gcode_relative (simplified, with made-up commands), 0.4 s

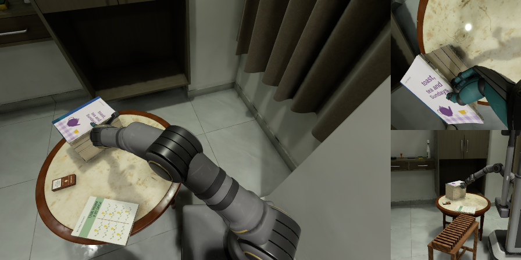R 480 534 652, 70 71 -7, -5 -5 -100, 8, tips 13 28 105, 22 49 105, 6 49 105. Base. Camera 13 156 1230, 60 -3 -80, -5 -100 0

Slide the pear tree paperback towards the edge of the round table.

G91 G1 X-16.3 Y-14.4 Z2.1 A-0.1 B0.0 C3.9 S22.6
M100 (thumb) -0.1 -5.9 0.3
M100 (index) -0.5 6.4 0.0
M100 (middle) -1.0 6.4 0.2
